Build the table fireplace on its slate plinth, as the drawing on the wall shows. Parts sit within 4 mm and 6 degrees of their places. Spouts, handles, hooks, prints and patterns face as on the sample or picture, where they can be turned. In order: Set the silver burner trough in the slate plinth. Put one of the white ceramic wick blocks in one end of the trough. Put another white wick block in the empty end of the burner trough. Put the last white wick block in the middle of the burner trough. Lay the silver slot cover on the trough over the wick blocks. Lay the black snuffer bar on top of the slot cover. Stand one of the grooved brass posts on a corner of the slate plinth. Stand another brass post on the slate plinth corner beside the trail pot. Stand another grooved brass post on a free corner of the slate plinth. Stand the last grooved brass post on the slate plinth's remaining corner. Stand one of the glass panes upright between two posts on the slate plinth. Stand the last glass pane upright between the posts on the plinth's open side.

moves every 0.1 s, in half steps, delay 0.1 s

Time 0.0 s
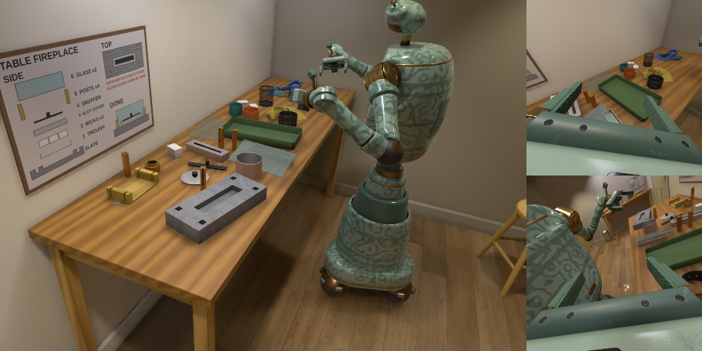C530 R591617718483523404405523522110e667633774 L531613604451525584586529542110e617639544

hold
B499501500
B498505501
B496509503
B495513504
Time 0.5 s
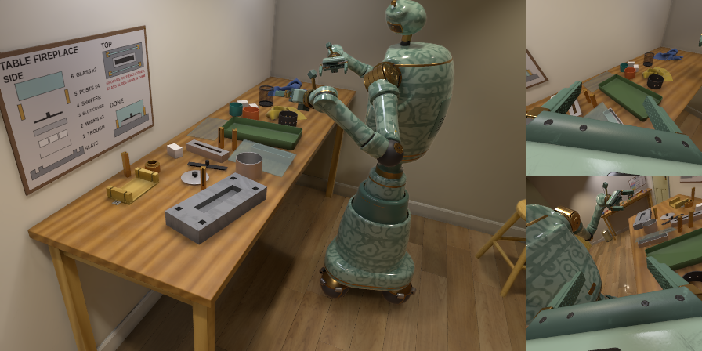C530 R590617716483523404405523522110e666633772 L531613602451525583586529542110e617639542

B493518505
B491522505
B489526506
B487530508
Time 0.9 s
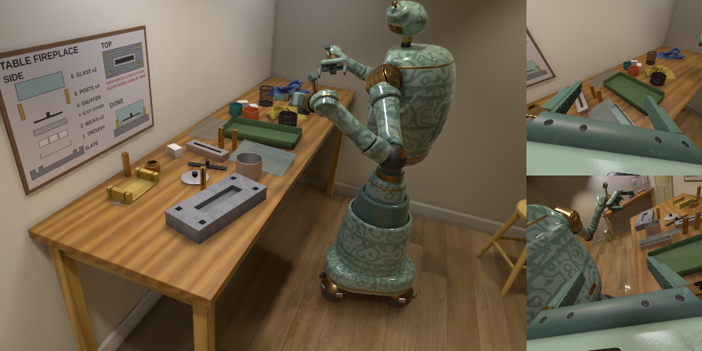C530 R588617707485523404405523521110e663633765 L529613592450525583585529543110e617639534

L501500498 B486533509
B485535509
B484538510
B483540511
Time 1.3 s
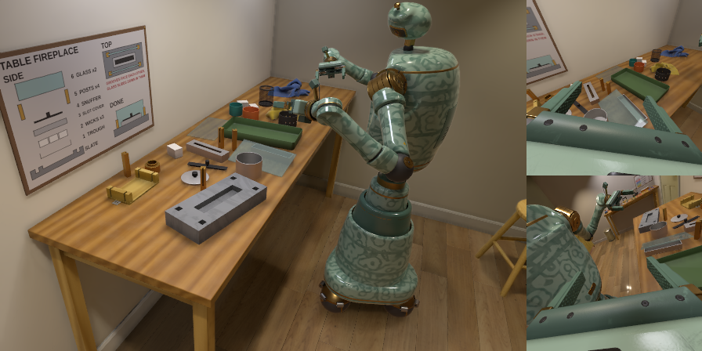C530 R583618686488523403404523518110e656633745 L528613569447525581584529546110e617639513

B482541511
B482542511
B482543511
B481543511
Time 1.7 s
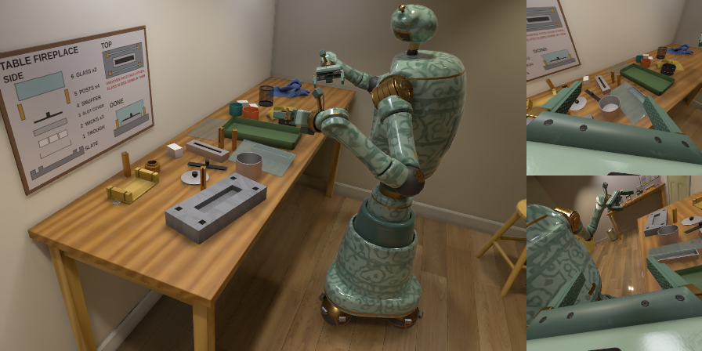C530 R578617663491523403404523514110e649633725 L527613544444525579582529549110e618639491

B481543511
R503498499 B482542511
B483540511
B484538510
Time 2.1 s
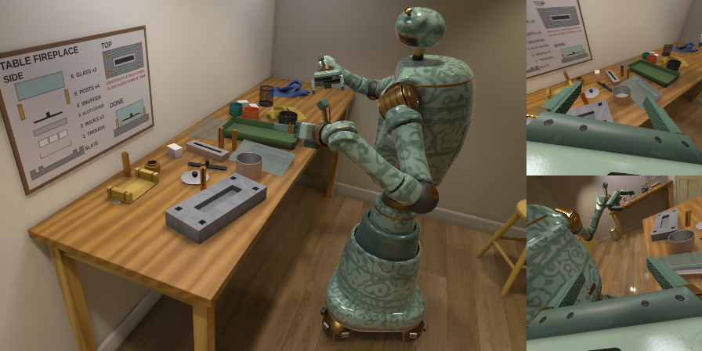C530 R574617642494523403403523512110e644633709 L527613522442525577581529551110e620639475

B485537510
B485534509
B487531508
B488528507
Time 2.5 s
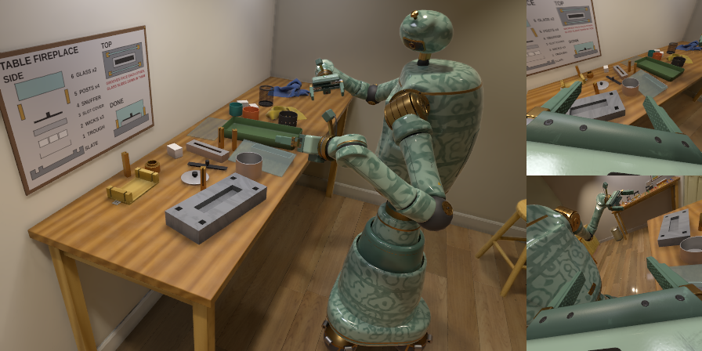C530 R571617621497523403403523508110e638633688 L528613499440525576579529554110e622639453

B490524506
B492519505
B494515504
B495512503
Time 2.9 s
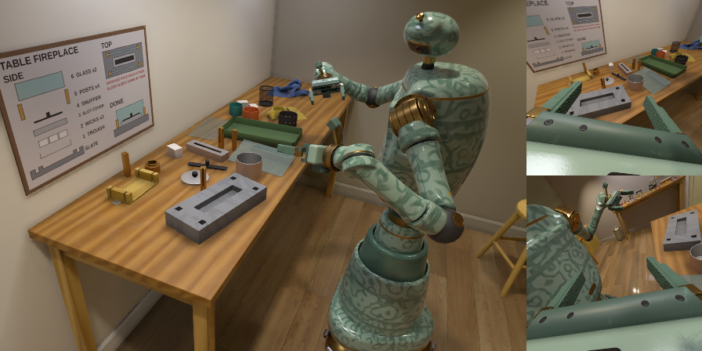C530 R570617611498523403403523507110e636633679 L529613489438525575578529555110e623639444

B497507502
hold
hold
hold
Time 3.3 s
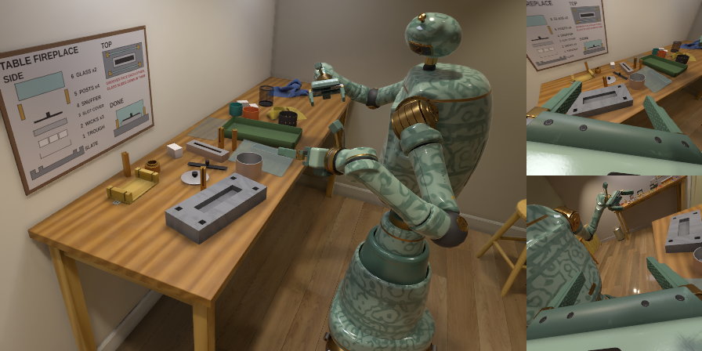C530 R570617608499523403403523506110e635633676 L529613486438525574578529555110e624639440

hold
hold
hold
hold
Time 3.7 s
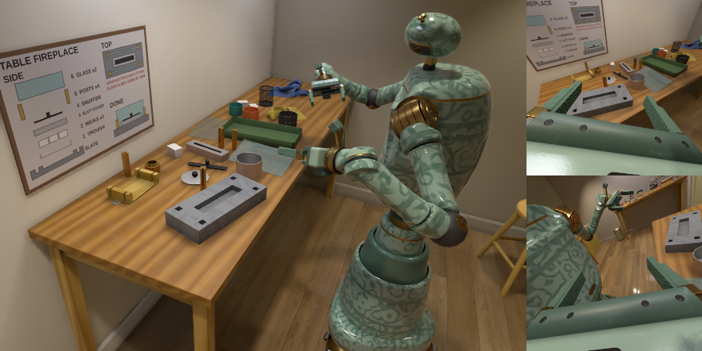C530 R570617608499523403403523507110e635633676 L529613485438525574578529555110e624639440

R483498504503508497460
R465498508507516492460
R448498513509524488460
R439500515512528485460
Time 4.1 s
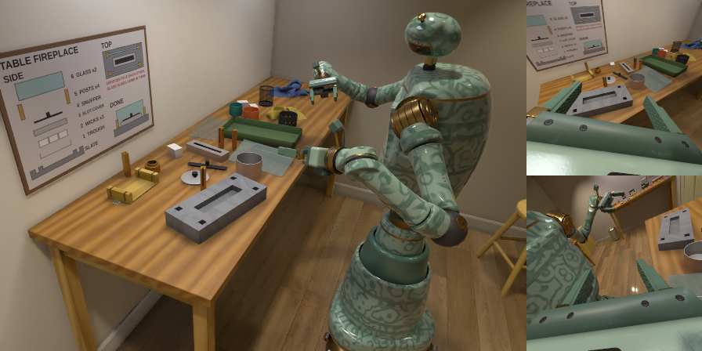C530 R564617609492527404405527515070e634632676 L529613486438525574578529555110e624639440

R436502516513530483463
R434502516510532485500
R433502518508532484500
R435502518509530482500
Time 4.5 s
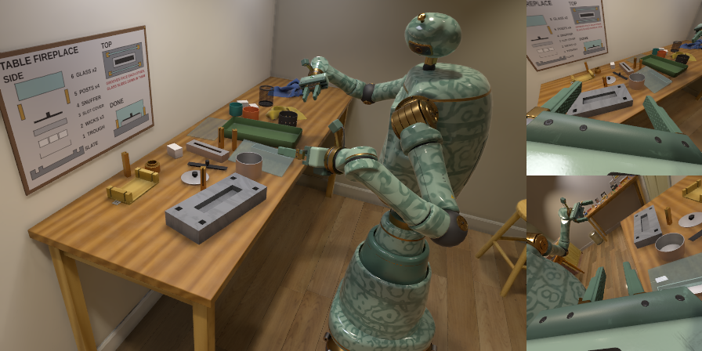C530 R550618613475536410415536538032e629628676 L529613486438525574578529555110e624639440

R437506519509530482500
R438510517507532481500
R440518518504532482500
R442528517504532482500
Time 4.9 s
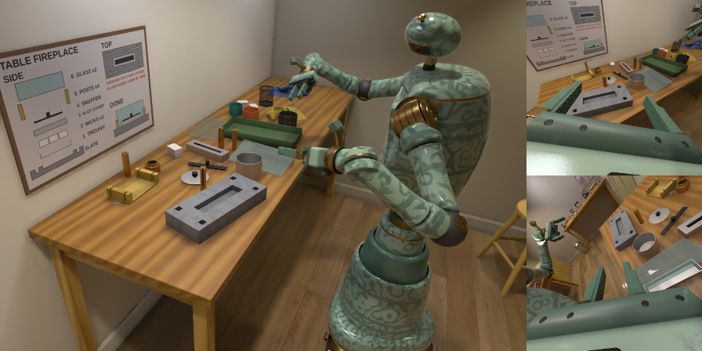C530 R536619617461545420432545558032e623624675 L529613486438525574578529555110e624639440

R449536515503532480500
R455544513501530481500
R461550513501530481500
R468556511501532481500
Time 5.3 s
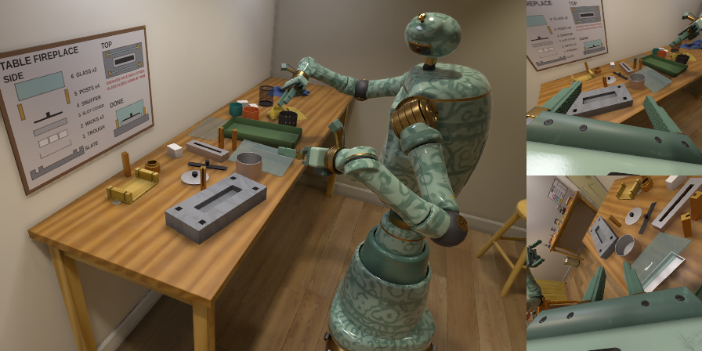C530 R524630621450554432458553573032e618624671 L529613486438525574578529555110e624639440

R475558510499532480500
R479558509496530481500e497524484
R482560508496530481500e500526483
R487560506496530481500e501524485
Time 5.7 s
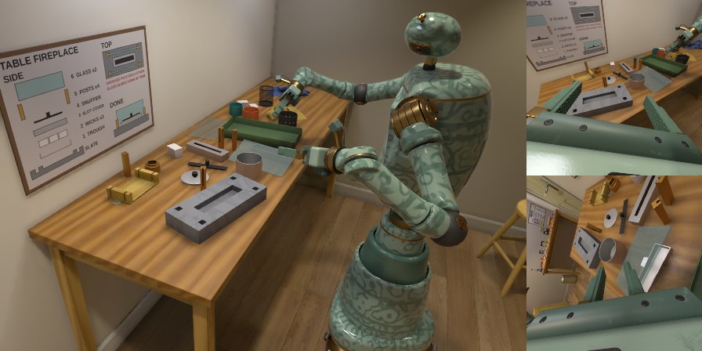C530 R519641623445560442481559578032e618627669 L529613486438525574578529555110e624639440

R489562507494530481500
R492562505492530482500
R494562504491530484500
R497560503491530484500
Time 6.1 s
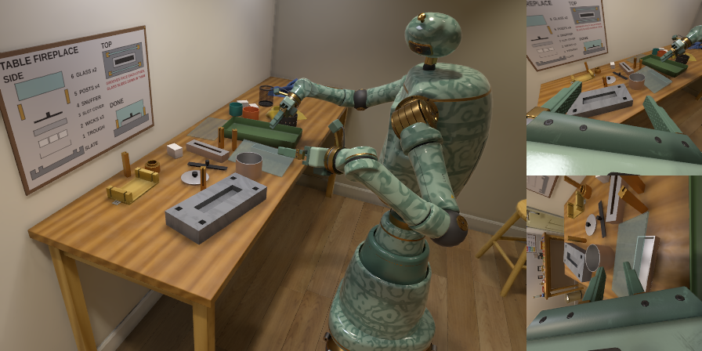C530 R516657624441566453511565576032e619634665 L529613486438525574578529555110e624639440

R497558503491530484500
R499556504490528486500
R499544502493520489500
R500528500496512494500
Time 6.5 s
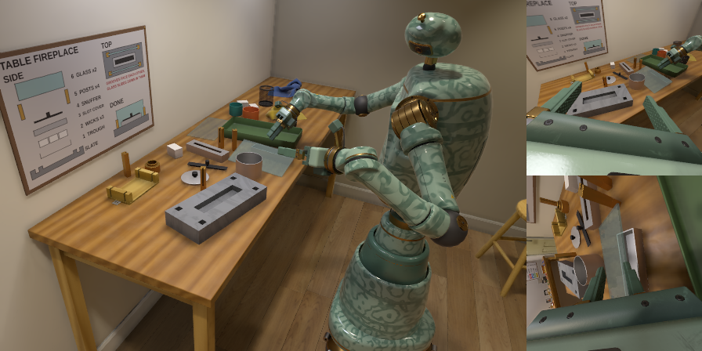C530 R516669625440569460532567567032e619639661 L529613486438525574578529555110e624639440

R500514500
hold
R502500501
hold
R500500500
R498506495501500498500
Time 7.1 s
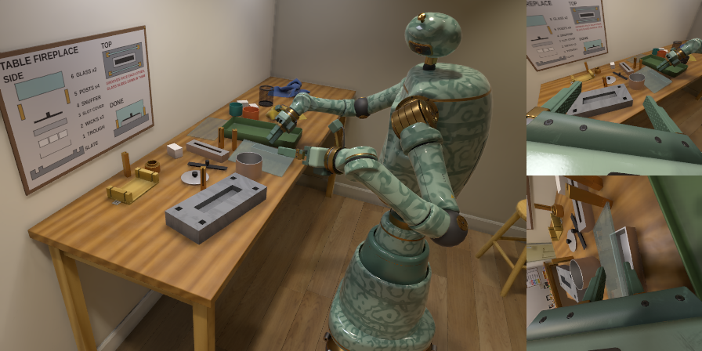C530 R516671625440569461534567566032e620640660 L529613486438525574578529555110e624639440

R498514489
R495518485
R492520482
R490520481
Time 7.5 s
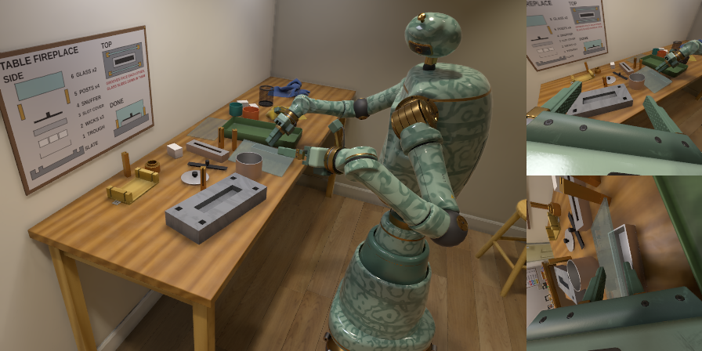C530 R515674623440570461535567566032e619641659 L529613486438525574578529555110e624639440

R490520481
R494518483
R496514488
R497510492
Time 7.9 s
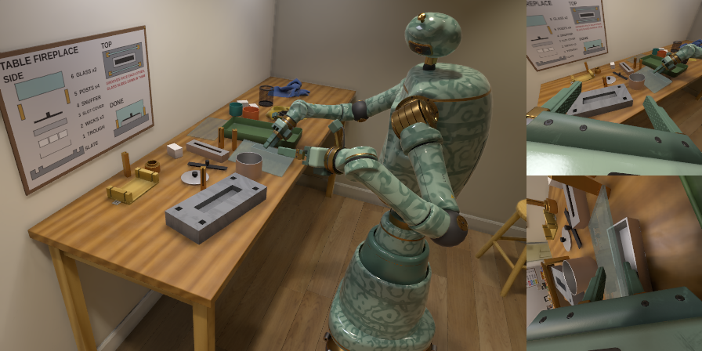C530 R513678619440570461535567566032e617642655 L529613486438525574578529555110e624639440

R498504495
R498498495
R497492497
R498484495
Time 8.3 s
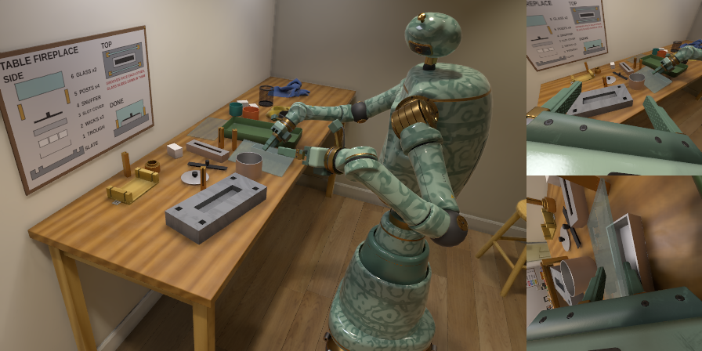C530 R512680617440570461535567566032e616643653 L529613486438525574578529555110e624639440

R497474490
R494468487
R493464485
R492466482
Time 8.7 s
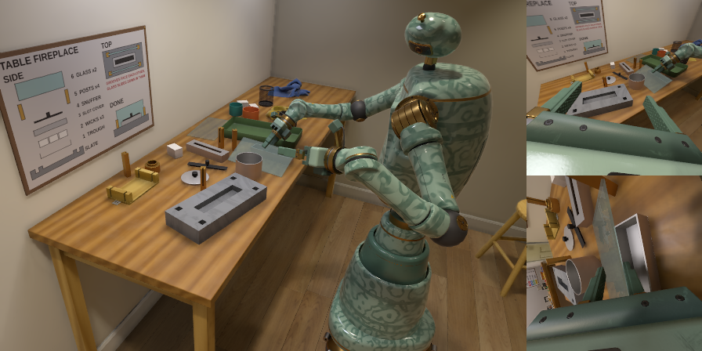C530 R511674615440570461535567566032e614640654 L529613486438525574578529555110e624639440

R492468482
R491474484
R493482489
R498490495
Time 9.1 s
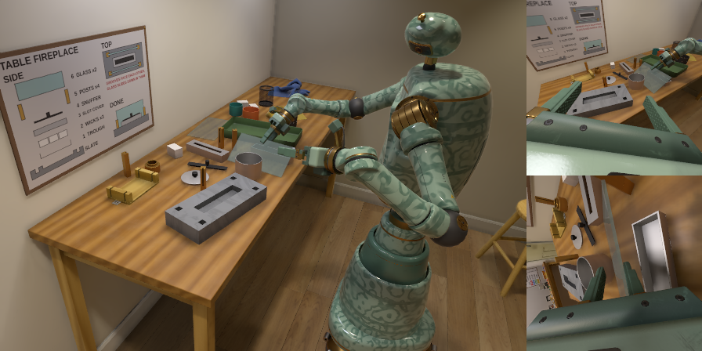C530 R509669612440570461535567566032e611638653 L529613486438525574578529555110e624639440

R499494497
hold
hold
R502498501500500500468
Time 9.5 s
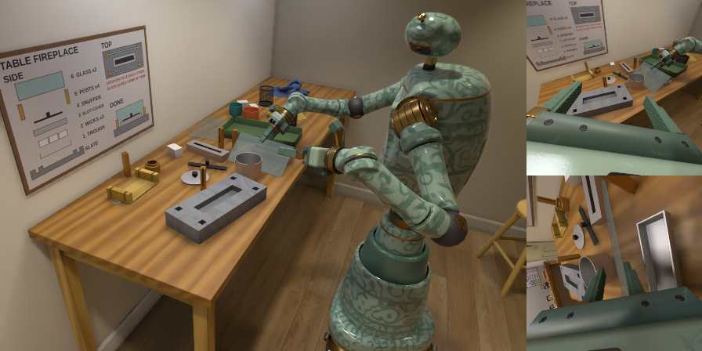C530 R508667611440570461535567566032e610638653 L529613486438525574578529555110e624639440

hold
hold
hold
hold
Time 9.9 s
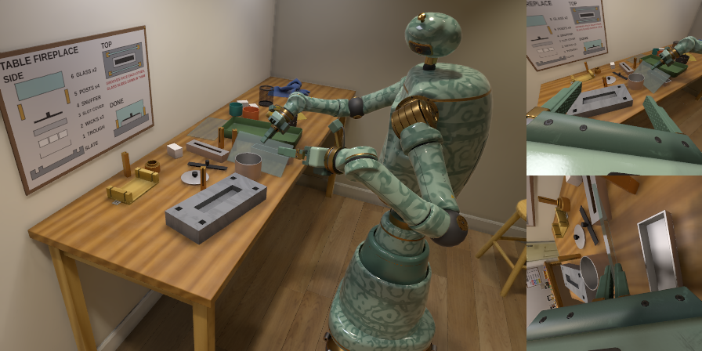C530 R509667611440569460535567565004e611638653 L529613486438525574578529555110e624639440

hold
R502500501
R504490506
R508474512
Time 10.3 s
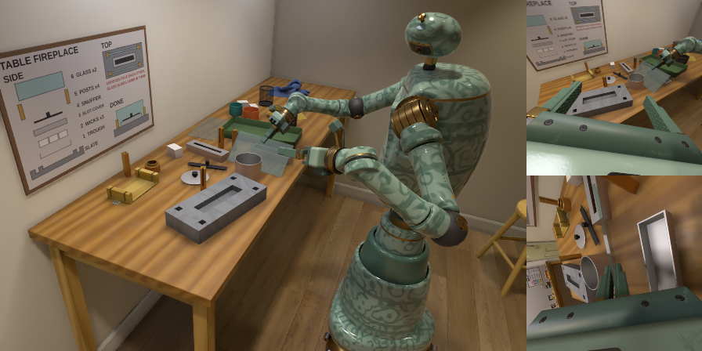C530 R509667611440569460535567565004e611638653 L529613486438525574578529555110e624639440

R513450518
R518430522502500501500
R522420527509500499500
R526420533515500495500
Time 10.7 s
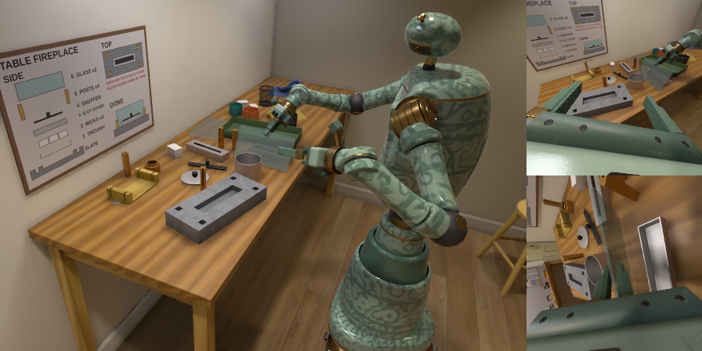C530 R512655615440571463536565567013e611631660 L529613486438525574578529555110e624639440

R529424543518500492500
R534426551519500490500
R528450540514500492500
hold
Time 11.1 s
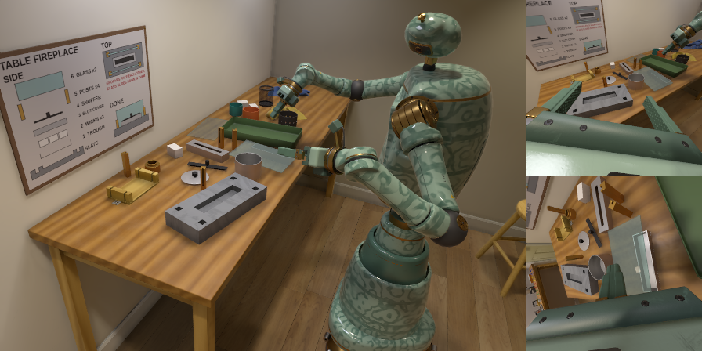C530 R518640624444578472539555574000e611620667 L529613486438525574578529555110e624639440

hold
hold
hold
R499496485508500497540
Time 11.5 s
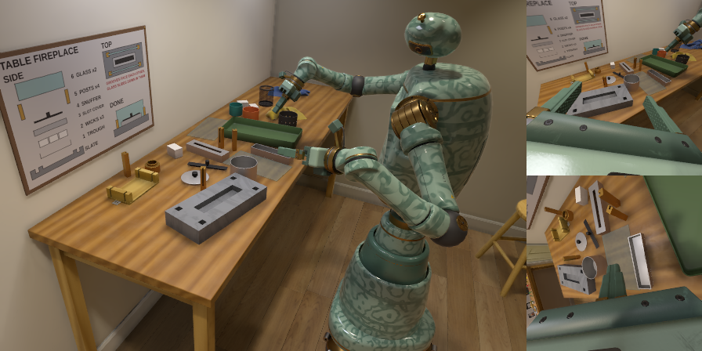C530 R519638626445579474539552576000e612618668 L529613486438525574578529555110e624639440

R497500469515500493540
R495528468521500489540
R498560476526500486534
R502578488529500485500e472486472
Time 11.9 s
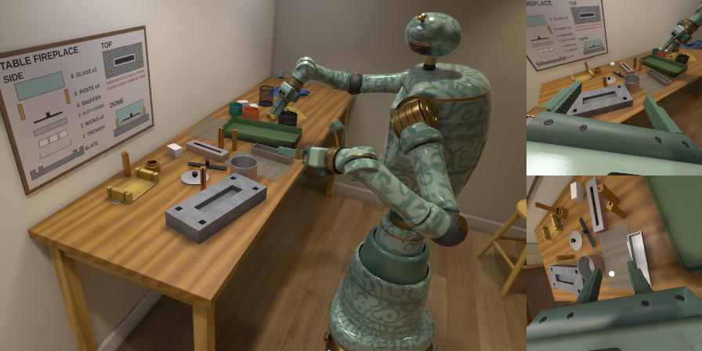C530 R518643620451586484542539582060e605614663 L529613485438525574578529555110e624639440

R503582497532502484500e473476475
R504582501532500484500e470474472
R505580504529500485500e470478467
R504568506526500488500e474482467
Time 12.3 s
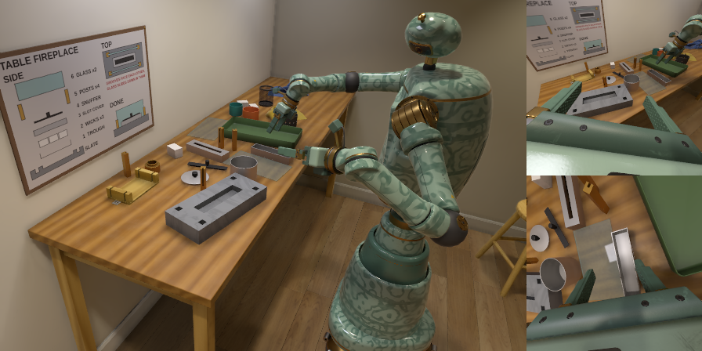C530 R518659619460592503546517587071e600611658 L529613486438525574578529555110e624639440

R505554504521500491500e480488469
R504540501511500493500
R502530501
R500516500
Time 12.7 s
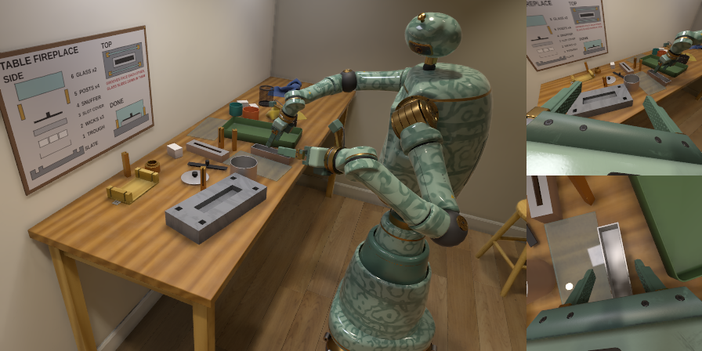C530 R519672620467593517546500589071e596609651 L529613486438525574578529555110e624639440

hold
hold
hold
R502500501
R502510501502502501500
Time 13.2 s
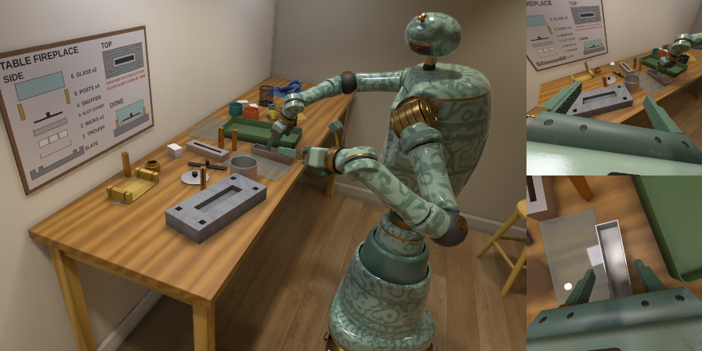C530 R519674620467593517546500589071e596610651 L529613486438525574578529555110e624639440

R500526500
R500536500
R501536503e498508493
R502524501e498498495
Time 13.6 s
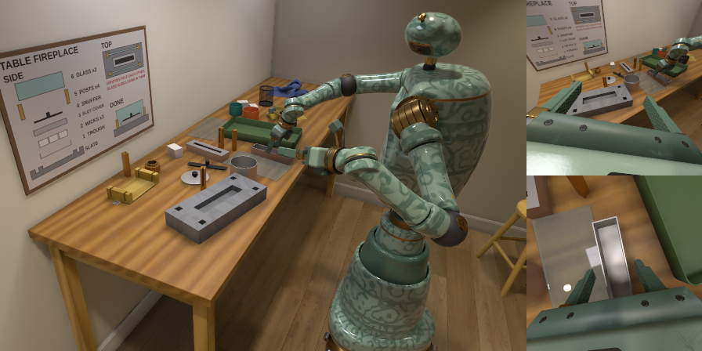C530 R519680620467593518547499588071e596613649 L529613486438525574578529555110e624639440

Re500498500
hold
R500500500
hold
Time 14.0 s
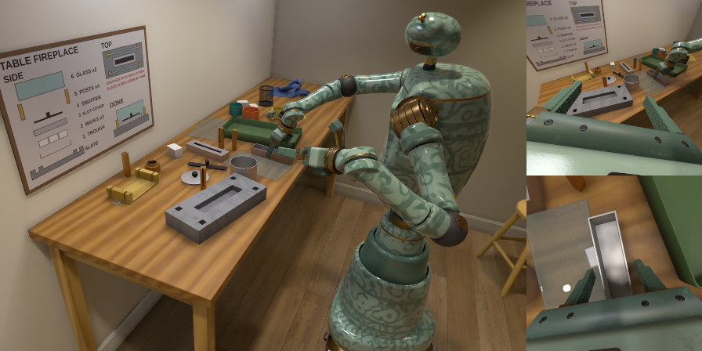C530 R519682620467593518547499588071e595613649 L529613486438525574578529555110e624639440

hold
R500498500500500500467
hold
hold
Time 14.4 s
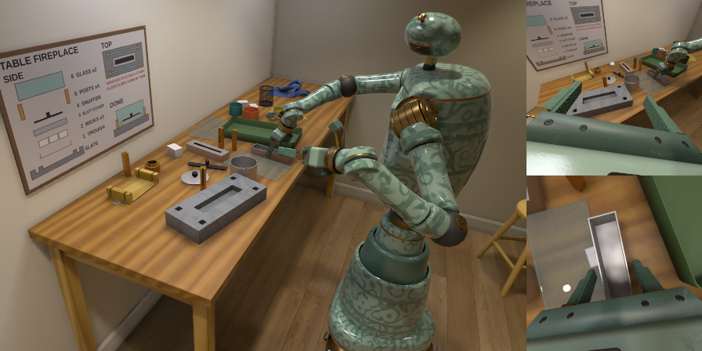C530 R519682620467593518547499588046e595613649 L529613486438525574578529555110e624639440

hold
R502490501
R502476501
R500454500
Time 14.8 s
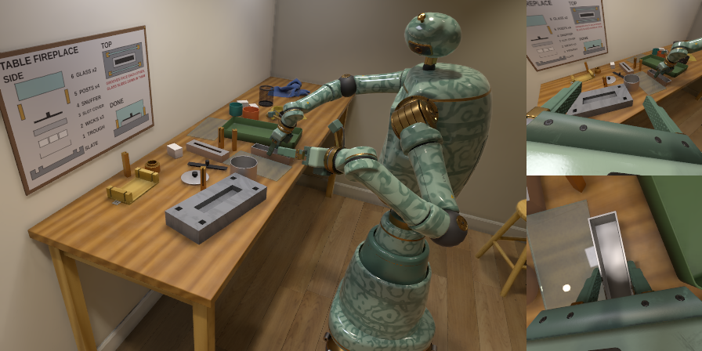C530 R519680621467593518547499588046e595611650 L529613486438525574578529555110e624639440

R501434498
R501414498
R502404501
R502404501
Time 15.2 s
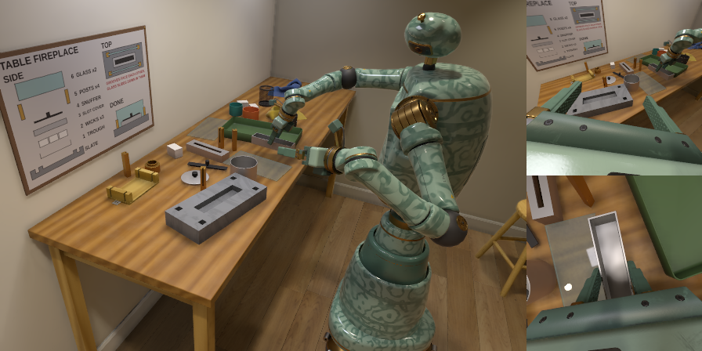C530 R519664620467593518547500588046e595601653 L529613486438525574578529555110e624639440

R500408500
R500420500
R500438500
R500468500
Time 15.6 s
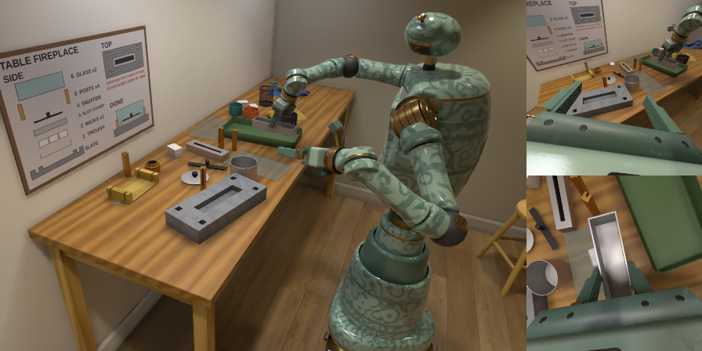C530 R519647620468593518547500588046e595591653 L529613486438525574578529555110e624639440

R500498500
R502512501
R502506501
hold
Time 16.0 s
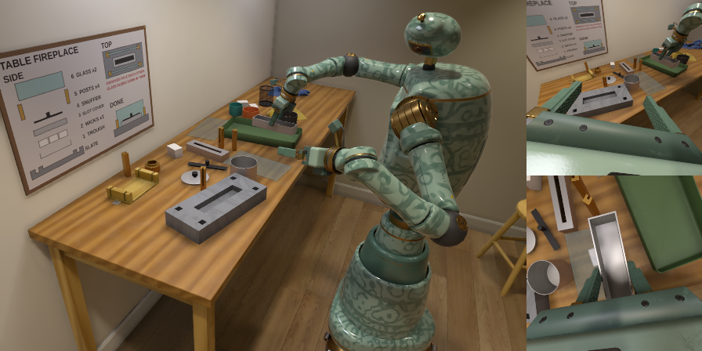C530 R519648620467593518547500588046e595592653 L529613486438525574578529555110e624639440

R503496499
hold
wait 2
B502499505
B506497514
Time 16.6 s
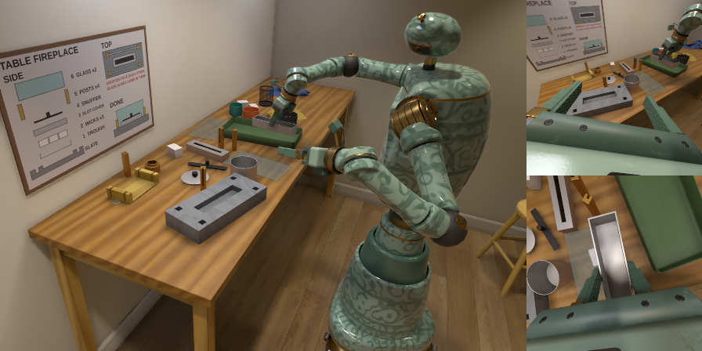C530 R519648620467593518547500588046e595592653 L529613486438525574578529555110e624639440

B510495524
B514494533
B517493541
B521491549
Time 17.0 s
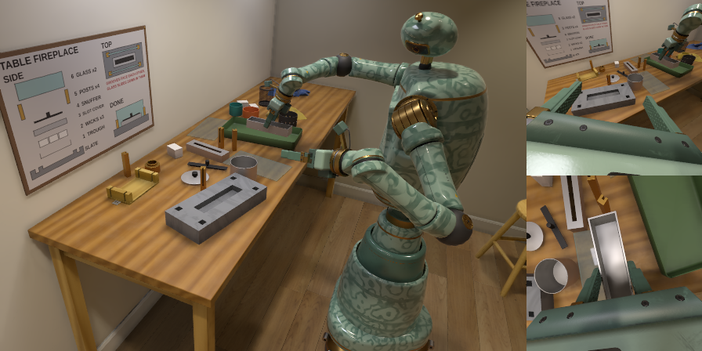C530 R512648615466593516541500591046e585592653 L531613481433525570574529561110e629639442

B524489557
B526489562
B528489566
B529488570
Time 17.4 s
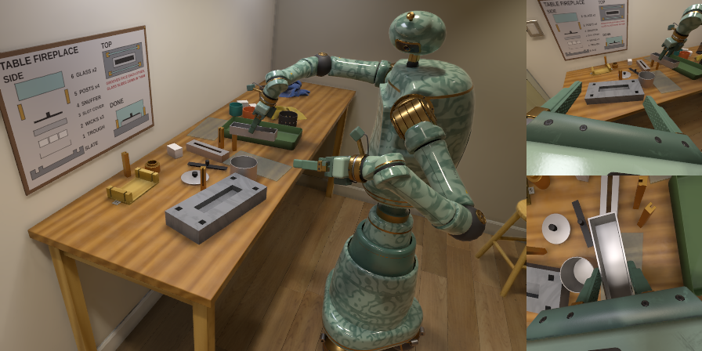C530 R493648595464593509522500597046e554592646 L538613468421525556561529574110e643639450

R501496498 B530487572
B531487572
B531488572
B529488570
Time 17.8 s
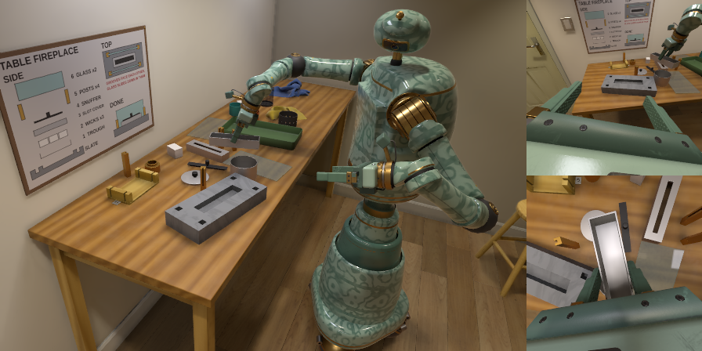C530 R479648573463593502503500600046e532592636 L547613456412525539546529584110e653639458

B528488566
B526489561
B523490556
B520491548
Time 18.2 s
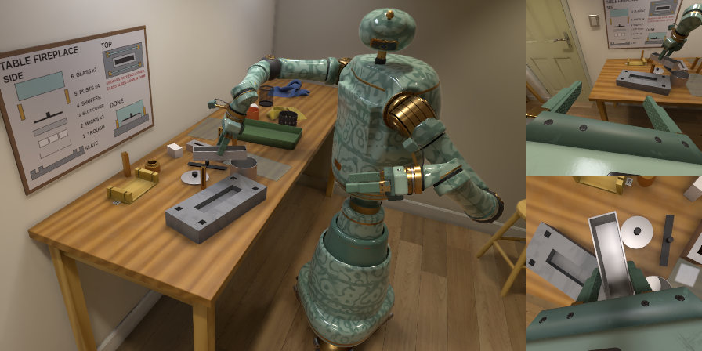C530 R469648546463593494482500598046e508592619 L560613446405525520527529592110e662639469

B517493540
B513494532
B509496523
B505498513
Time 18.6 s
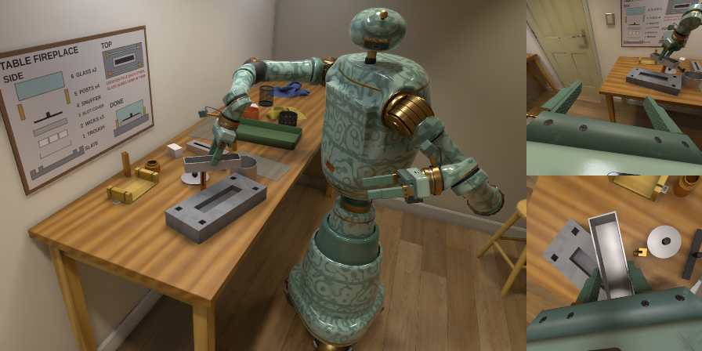C530 R465648527465593489469499595046e494592604 L569613441404525507514529595110e668639478

hold
hold
hold
hold
